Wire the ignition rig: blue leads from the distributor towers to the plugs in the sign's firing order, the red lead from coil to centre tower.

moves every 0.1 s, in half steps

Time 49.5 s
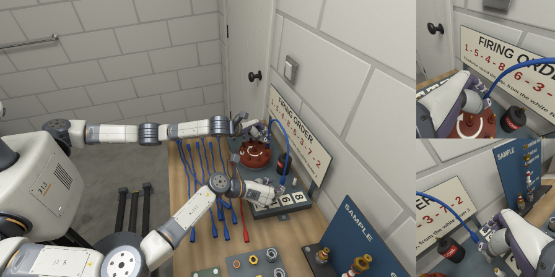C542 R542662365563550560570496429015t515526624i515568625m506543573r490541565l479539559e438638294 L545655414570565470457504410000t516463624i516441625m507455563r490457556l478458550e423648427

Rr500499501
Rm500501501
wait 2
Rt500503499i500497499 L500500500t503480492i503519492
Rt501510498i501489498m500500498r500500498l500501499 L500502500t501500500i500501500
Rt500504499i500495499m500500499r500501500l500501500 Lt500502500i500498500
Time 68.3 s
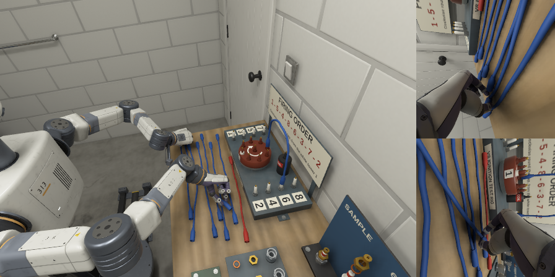C542 R497684366531581450579508561004t513530625i517553626m506545562r490543555l478542551e439615300 L452686455485573567403500478008t512472625i516442626m507456574r490460566l479461560e384651482

Li501508499
Li501508498
Lt503491498i501509497
Rt502518495 Lt505478494i504519492m500500497r500500498l500500498
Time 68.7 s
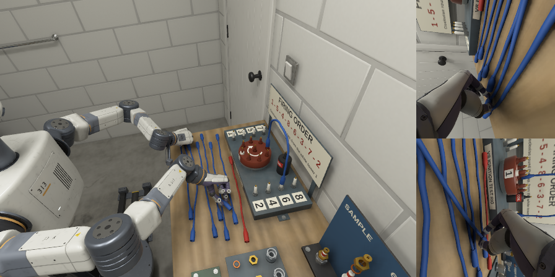C542 R497684366531581450579508561004t513530625i517553626m506545562r490543555l478542551e439615300 L453686455485573567402500478006t512473625i516448626m507456574r490460566l479461560e384651482

Lt506468488i506528485r500500497
Lt506465486i506530483m500500497l501500497
L499504503t507466487m500500497r500500497
Lm500500497r500500497l501499497
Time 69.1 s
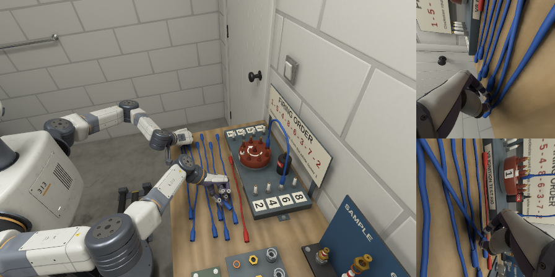C542 R497684366531581450579508561004t513530625i517553626m506545562r490543555l478542551e439615300 L453687455485573567403500478003t510471624i517449625m507456571r491460563l479461557e384651482

Li506531483m500500497
Lt508467487m500500497r500500497l500500498
Lm500500497l500500498
Lt508466486m500500497r499500497l500500498
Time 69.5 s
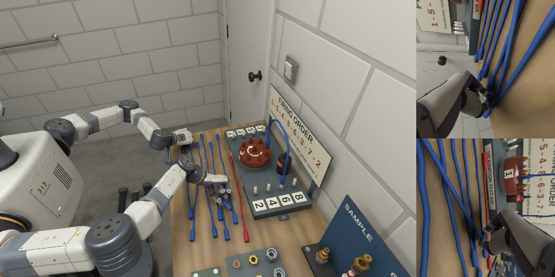C542 R497684366531581450579508561004t513530625i517553626m506545562r490543555l478542551e439615300 L453687455485573567403500478003t509470624i517449625m507456567r491460559l479461554e384651482

hold
L498502504497500499500t509466487m500499497r500499498l500499498
R502496496505504501500 L497496507493494497500
R503490493510510501500 L497490511487488494500
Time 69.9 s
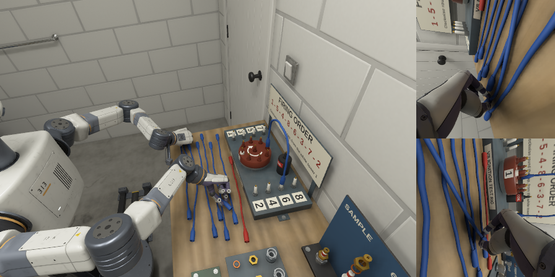C542 R497683366530581450579507560004t513530625i517553626m506545562r490543555l478542551e439615300 L452687455485574565403500476002t509470624i517449626m507455563r490459557l479460552e383651482

R505484490514514501500t502519494i503482492 L497482514479482492500i506532482r499499499l500499499
R507480489517518501500t502522493i504478491 L497476514475478489500
R507476489518520503500t503525491i504476489 L497470511473476490500
R506470491519520505500t503527490i504472487e497488483 L499464510472478491500r500498499
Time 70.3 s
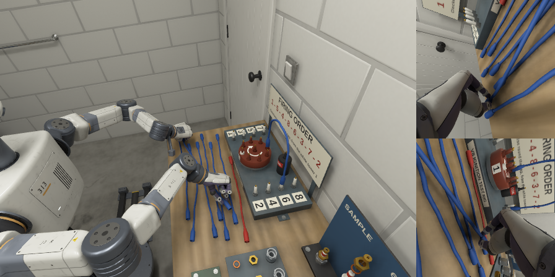C542 R498680365524587457586502551004t514530625i517553626m506545562r490543555l478542551e438615297 L452682456482585549407502462003t510470624i517449626m507455563r490459556l478459551e381650484

R506456494523514507500t503530488i506470484e495482473 L499448510469484491500
R504440495528508511500t504533486i507467482e493478462 L498432508467490485500
R501432495530504515500 L503422501470494478500
R504428495532504514500 L510418497475494473500
